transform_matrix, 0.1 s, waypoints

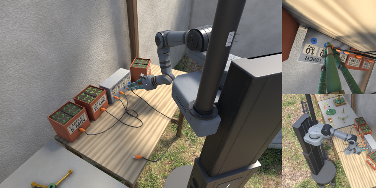R 579 299 857, 50 74 -45, -56 -12 -82, 18. Base. Camera -386 442 1590, 75 -17 -63, -26 -97 -4
matrix: 0.664 -0.560 0.495 0.579 -0.657 -0.120 0.744 0.299 -0.358 -0.819 -0.448 0.857; gripper: 0.018
base: 0.000 0.000 0.000

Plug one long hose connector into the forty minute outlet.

matrix: 0.672 -0.552 0.495 0.590 -0.653 -0.125 0.747 0.311 -0.351 -0.825 -0.444 0.857; gripper: 0.008
base: 0.000 0.000 0.001
